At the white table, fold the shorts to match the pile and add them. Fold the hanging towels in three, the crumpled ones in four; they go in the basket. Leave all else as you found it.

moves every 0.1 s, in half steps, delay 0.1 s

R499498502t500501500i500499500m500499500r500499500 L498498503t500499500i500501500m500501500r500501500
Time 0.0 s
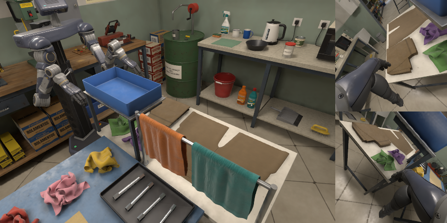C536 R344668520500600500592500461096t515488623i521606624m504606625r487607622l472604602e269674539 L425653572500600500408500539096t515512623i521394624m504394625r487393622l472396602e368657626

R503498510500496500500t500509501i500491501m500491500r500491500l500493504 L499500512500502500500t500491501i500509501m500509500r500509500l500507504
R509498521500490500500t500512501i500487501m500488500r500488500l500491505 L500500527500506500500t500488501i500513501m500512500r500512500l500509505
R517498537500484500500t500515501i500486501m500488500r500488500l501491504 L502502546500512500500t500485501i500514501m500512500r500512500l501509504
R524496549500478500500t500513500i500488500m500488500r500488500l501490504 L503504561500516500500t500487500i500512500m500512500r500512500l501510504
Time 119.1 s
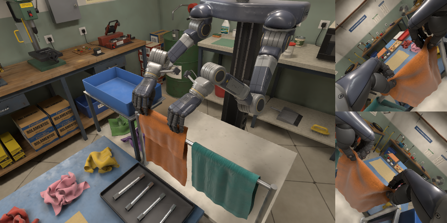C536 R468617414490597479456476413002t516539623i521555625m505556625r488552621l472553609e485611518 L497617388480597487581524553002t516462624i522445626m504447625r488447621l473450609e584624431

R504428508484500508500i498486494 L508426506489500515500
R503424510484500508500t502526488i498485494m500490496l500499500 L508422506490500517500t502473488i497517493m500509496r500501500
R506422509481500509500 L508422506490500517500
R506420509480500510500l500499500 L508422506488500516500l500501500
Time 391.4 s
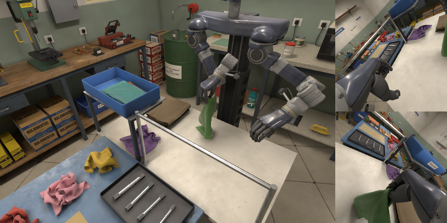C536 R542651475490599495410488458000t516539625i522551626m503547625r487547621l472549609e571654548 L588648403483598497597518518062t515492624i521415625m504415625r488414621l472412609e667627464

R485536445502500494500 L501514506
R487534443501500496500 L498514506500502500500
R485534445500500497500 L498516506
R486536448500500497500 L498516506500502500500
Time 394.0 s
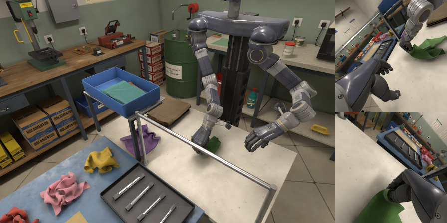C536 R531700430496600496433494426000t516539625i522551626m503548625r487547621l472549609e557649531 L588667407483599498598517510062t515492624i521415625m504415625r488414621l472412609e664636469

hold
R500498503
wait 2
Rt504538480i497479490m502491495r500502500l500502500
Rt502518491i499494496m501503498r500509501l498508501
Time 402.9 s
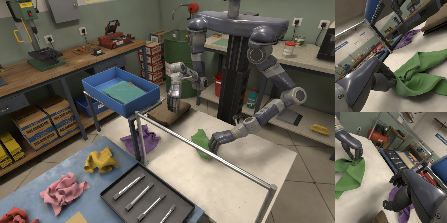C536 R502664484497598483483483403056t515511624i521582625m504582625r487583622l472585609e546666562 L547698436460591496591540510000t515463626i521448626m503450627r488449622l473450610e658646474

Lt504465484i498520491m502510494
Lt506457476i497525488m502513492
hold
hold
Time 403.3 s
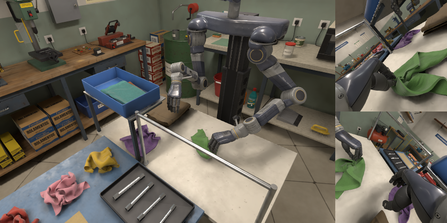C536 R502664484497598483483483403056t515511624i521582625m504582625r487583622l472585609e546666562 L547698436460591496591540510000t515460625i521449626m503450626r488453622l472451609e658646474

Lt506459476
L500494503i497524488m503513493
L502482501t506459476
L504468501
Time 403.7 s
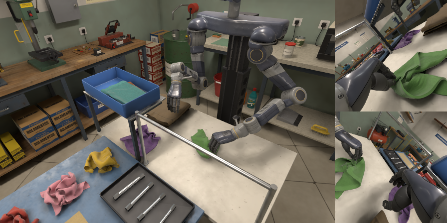C536 R502664483497598483483483403056t515511624i521582625m504582625r487583622l472585609e546666562 L547698436460591496591540510000t515460625i522449626m503451626r488453622l472451609e658645474

L506448502
L509434501e523458475
L510424500500496497500e527444466
L510420497501494496500e525438462
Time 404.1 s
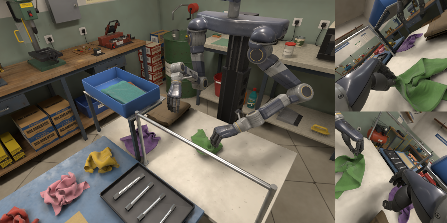C536 R502664484497598483483483403056t515511624i521582625m504582625r487583622l472585609e546666562 L549686436460592496591540510000t515460625i522450626m504451626r488453622l472451609e662639470

L510418497502490494500e521436464
L510418497503484490500e516446472
L510418497504482488500e507464480
L511418495504480488500e503474482
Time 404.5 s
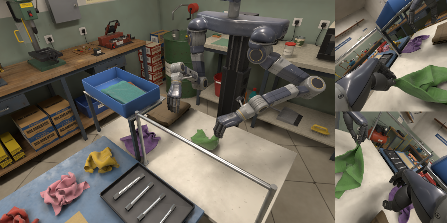C536 R502664483497598483483483403056t515511624i521582625m504582625r487583622l472585609e546666562 L551668434467594493592534519000t515460625i522450626m504450626r488453622l472451609e667626463

L511418495503480490500e498472479
L508418496503484492500e496466475
L504418495502488494500e491458469
L504418495502488494500e492452467
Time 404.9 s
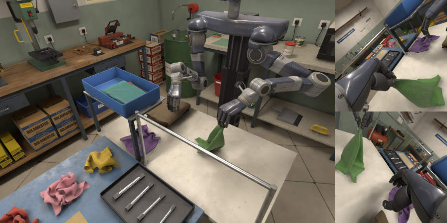C536 R502664483497598483483483403056t515511624i521582625m504582625r487583622l472585609e546666562 L553650432475596491591527531000t515460625i522450626m504451626r488453622l472451609e667619458

L502418494502488497500e491448469
L500418493502490497500e488444469
L500418493501490496500e487440471
L497420493501490496500e486440472
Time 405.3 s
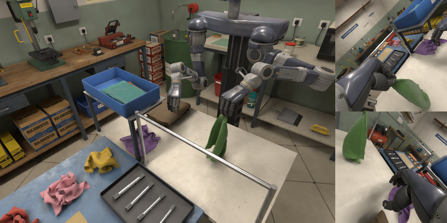C536 R502664483497598483483483403056t515511624i521582625m504582625r487583622l472585609e546666562 L554633430479597491589523539000t515460625i522450626m504451626r488453622l472451609e665608451

L497424493502492497500e480446476
L497430493501494498500e481452482
L496442495500494500500e489460487
L497458498500496500500
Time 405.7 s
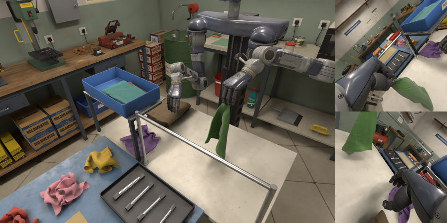C536 R502664483497598483483483403056t515511624i521582625m504582625r487583622l472585609e546666562 L553617428481598490587521545000t515460625i522450626m504451626r488453622l472451609e662596446

L499478502
L500492503
hold
hold
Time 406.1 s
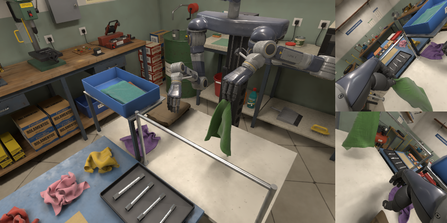C536 R502664484497598483483483403056t515511624i521582625m504582625r487583622l472585609e546666562 L553613428481598490586521546000t515460625i522450626m504451626r488453622l472451609e660592445

hold
hold
L499500504
hold
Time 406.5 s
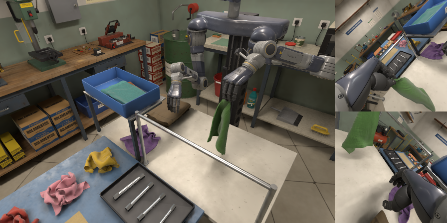C536 R502664483497598483483483403056t515511624i521582625m504582625r487583622l472585609e546666562 L553613428481598490586521546000t515460625i522450626m504451626r488453622l472451609e660592446

hold
hold
hold
hold
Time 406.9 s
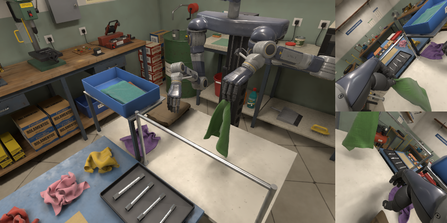C536 R502664483497598483483483403056t515511624i521582625m504582625r487583622l472585609e546666562 L553613428481598490586521546000t515460625i522450626m504451626r488453622l472451609e660592445

hold
hold
hold
hold
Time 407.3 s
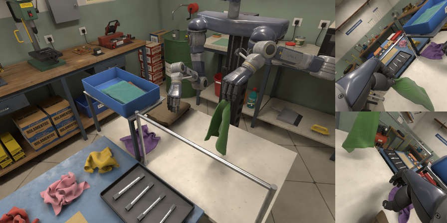C536 R502664483497598483483483403056t515511624i521582625m504582625r487583622l472585609e546666562 L553613428481598490586521546000t515460625i522450626m504451626r488453622l472451609e660592445

hold
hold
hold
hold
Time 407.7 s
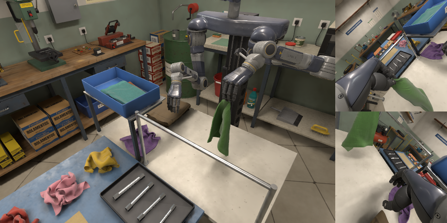C536 R502664483497598483483483403056t515511624i521582625m504582625r487583622l472585609e546666562 L553613428481598490586521546000t515460625i522450626m504451626r488453622l472451609e660592445

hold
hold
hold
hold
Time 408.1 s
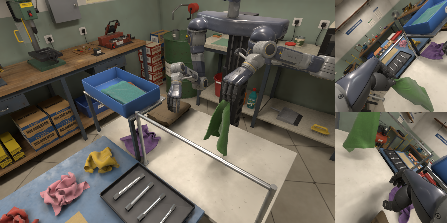C536 R502664483497598483483483403056t515511624i521582625m504582625r487583622l472585609e546666562 L553613428481598490586521546000t515460625i522450626m504451626r488453622l472451609e660592445

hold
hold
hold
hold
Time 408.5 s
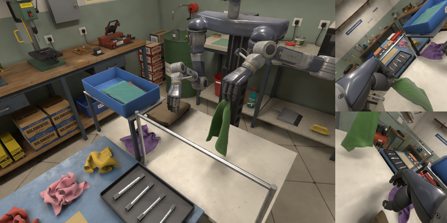C536 R502664483497598483483483403056t515511624i521582625m504582625r487583622l472585609e546666562 L553613428481598490586521546000t515460625i522450626m504451626r488453622l472451609e660592445

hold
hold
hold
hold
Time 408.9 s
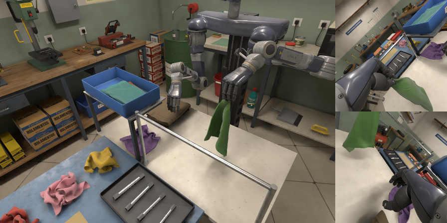C536 R502664483497598483483483403056t515511624i521582625m504582625r487583622l472585609e546666562 L553613428481598490586521546000t515460625i522450626m504451626r488453622l472451609e660592445

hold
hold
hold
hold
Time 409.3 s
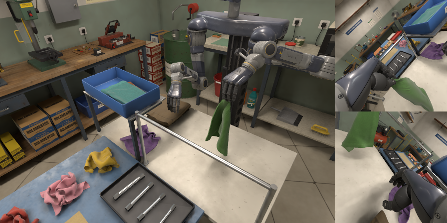C536 R502664483497598483483483403056t515511624i521582625m504582625r487583622l472585609e546666562 L553613428481598490586521546000t515460625i522450626m504451626r488453622l472451609e660592445

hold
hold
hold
R499498502499502494500t500506500i500495500m500493500r500495500l500493500 L499498504500506500500
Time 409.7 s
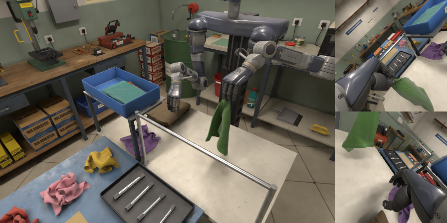C536 R502664483497598483483483403056t515511624i521582625m504582625r487583622l472585609e546666562 L553613428481598490586521546000t515460625i522450626m504451626r488453622l472451609e660592445

R500496500498504489500m500490500l500490500 L499498504500512500500
R500494497498506486500i500495500m500495500r500495500l500496500 L498498506498518499500
R501492496497508483500t500504500i500495500m500496500r500495500l500496500 L497498508500524497500
R502492494496508478500t500504500i500495500r500495500 L497496508501530498500
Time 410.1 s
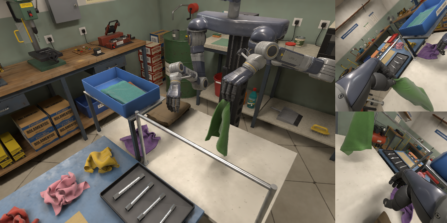C536 R502663483504598482478483404044t515517624i521577625m504575625r487577622l472578609e546666560 L553613428481598492591520536000t515460625i522450626m504451626r488453622l472451609e660594445

R503494492495508476500t500504500 L497496508501532498500
R504494491495508476500t500508499i500496500m500498500 L497498508501532498500e489512492
R504494491496508475500t500501500i500499500m500499500 L496498509501530498500e487508491
R504492491494508474500m500501500 L496496509498530499500e478514486
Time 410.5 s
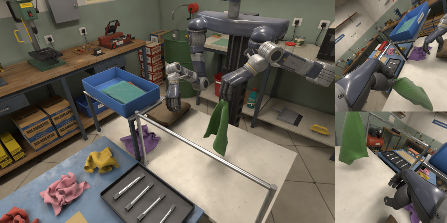C536 R504662480520595478469485406033t515523624i521571625m504572625r487573622l472575609e546664556 L552613429481598498597519514000t515460625i522450626m504451626r488453622l472451609e658598444

R506494492494508474500i500501500m500501500 L496496509498532499500e476516485
R507496490494508474500t500499500 L496496509500532497500
R505494489492506474500 L496496509500532497500
R508494489492506474500 L497496508500532497500
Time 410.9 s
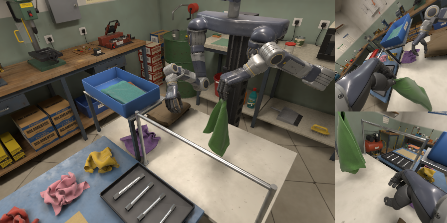C536 R506661477538588472461488409036t515521624i521572625m504573625r487573622l472575609e546663553 L551612431483598501598517491000t515460625i522450626m504451626r488453622l472451609e653601441

R508496489493506473500 L497498508500530497500
R511496485493506473500e508496489 L496498509498530499500
R511496485490506473500e510496490 L495496511498532499500
R513496485488504472500 L497496510500532497500
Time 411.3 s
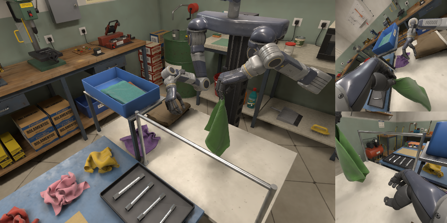C536 R508659473553577465454491411036t515521624i521572625m504573625r487573622l472575609e547662551 L550612432485599505593516468000t515459625i522450626m504450626r488453622l472451609e647602438

R513498485490504470500 L496496509500530497500e469492485
R515498483490504473500 L496496509498530499500e471488486
R513498485490504476500 L496496509498528499500
R511500488492504480500 L497496508500520497500
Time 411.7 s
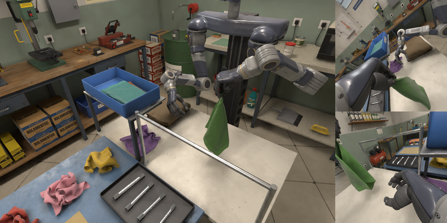C536 R512658469567561457450494413036t515521624i521572625m504573625r487573622l472575609e549662551 L550612434487599508583515447000t515459625i522450626m504450626r488453622l472451609e641601434

R509500491493502485500 L497496508500514497500
R504498498496502492500 L498498506500508500500
hold
hold
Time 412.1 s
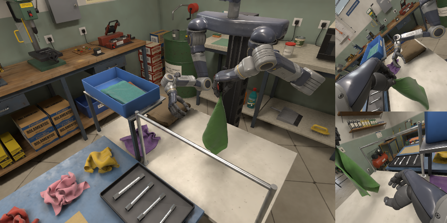C536 R513658467571553454448495415036t515521624i521572625m504573625r487573622l472575609e550663552 L549611434489599509578514439000t515459625i522450626m504450626r488453622l472451609e637600433

hold
hold
hold
hold
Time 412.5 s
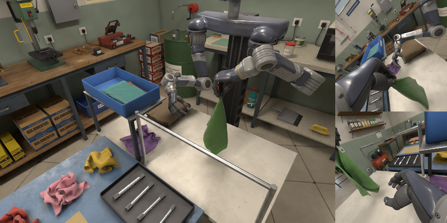C536 R513658467571553454448495415036t515521624i521572625m504573625r487573622l472575609e550663552 L549611434489599509578514439000t515459625i522450626m504450626r488453622l472451609e637600433

hold
hold
hold
hold
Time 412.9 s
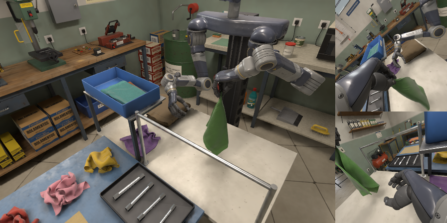C536 R513658467571553454448495415036t515521624i521572625m504573625r487573622l472575609e550663552 L549611434489599509578514439000t515459625i522450626m504450626r488453622l472451609e637600433

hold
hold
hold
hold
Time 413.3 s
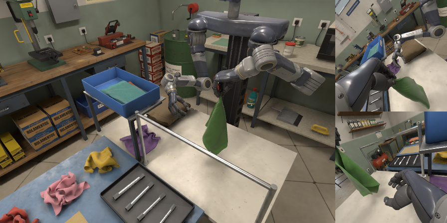C536 R513658467571553454448495415036t515521624i521572625m504573625r487573622l472575609e550663552 L549611434489599509578514439000t515459625i522450626m504450626r488453622l472451609e637600433

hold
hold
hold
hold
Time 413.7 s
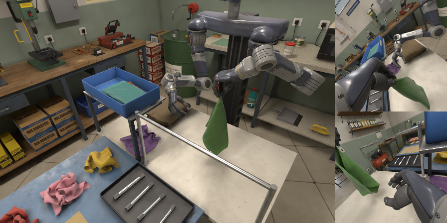C536 R513658467571553454448495415036t515521624i521572625m504573625r487573622l472575609e550663552 L549611434489599509578514439000t515459625i522450626m504450626r488453622l472451609e637600433

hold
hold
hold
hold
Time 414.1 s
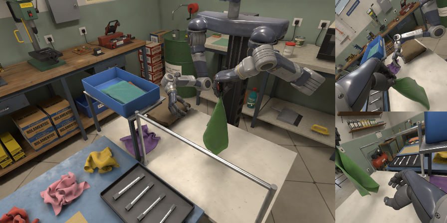C536 R513658467571553454448495415036t515521624i521572625m504573625r487573622l472575609e550663552 L549611434489599509578514439000t515459625i522450626m504450626r488453622l472451609e637600433

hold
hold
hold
R510502497498502496500t500501500r500497500l500497500
R520506492496504492500t501510498i500495499m500497499
